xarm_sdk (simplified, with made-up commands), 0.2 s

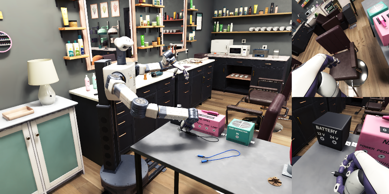R 539 -228 23, -54 7 -84, 33 94 -14, 1, tips 17 34 107, 20 55 108, 6 44 65, -10 41 58, -21 40 53. L 485 200 282, 0 0 -100, -100 0 0, 96, tips 15 12 123, 21 -106 124, 4 -106 125, -13 -107 122, -28 -104 102. Camera 663 -1484 693, -26 91 -32, 96 26 -3
right.set_servo_cartesian([538.7, -228.0, 22.6, -170.7, -32.0, 155.8])
right.set_gripper_position(6)
right.move_thumb(17.1, 33.8, 106.9)
right.move_index(19.9, 54.9, 108.5)
right.move_middle(6.2, 44.0, 65.0)
right.move_ring(-9.6, 40.7, 57.8)
right.move_little(-21.2, 40.3, 52.6)
left.set_servo_cartesian([484.8, 200.1, 282.0, 180.0, -0.1, -90.0])
left.set_gripper_position(850)
left.move_thumb(15.0, 12.0, 123.1)
left.move_index(21.1, -105.7, 124.2)
left.move_middle(4.0, -106.2, 125.3)
left.move_ring(-12.6, -106.9, 121.5)
left.move_little(-28.2, -104.4, 102.2)

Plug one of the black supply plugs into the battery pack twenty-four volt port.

right.set_servo_cartesian([530.2, -221.9, 28.3, -163.6, -34.5, 136.4])
right.set_gripper_position(0)
right.move_thumb(17.1, 38.8, 104.4)
right.move_index(20.7, 47.8, 103.5)
right.move_middle(6.2, 45.0, 63.0)
right.move_ring(-9.8, 41.1, 57.1)
right.move_little(-21.2, 41.3, 51.6)
left.set_servo_cartesian([484.7, 200.1, 281.9, 180.0, 0.0, -89.9])
